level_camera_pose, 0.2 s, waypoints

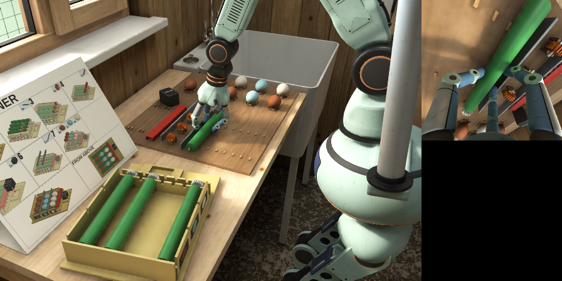R -8 616 1033, -16 98 7, -90 -17 41, 40, tips 0 -23 147, 25 18 148, -25 18 148. Base. Camera 650, 0 55 84, 100 0 0
R498654508484598507410483541040t500500500i500500500m500500500 B500500500

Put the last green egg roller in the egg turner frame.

R498652508484598507410483541025t500510496i497495499m503494498
